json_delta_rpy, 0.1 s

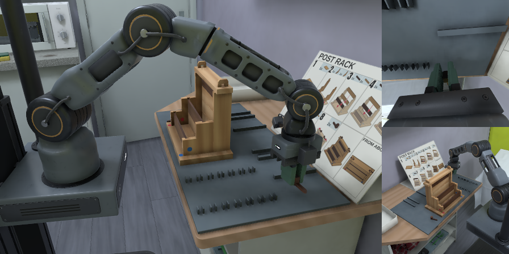R 596 -153 57, 1 0 -100, 97 23 1, 13. Base. Camera 307 -706 457, 9 90 -42, 99 -11 -2

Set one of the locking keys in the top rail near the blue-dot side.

{"arm": {"position": {"x": -2.6, "y": 5.0, "z": 22.6}, "rotation": {"roll": 0.0, "pitch": -0.1, "yaw": -0.4}, "grip": 0.00}}
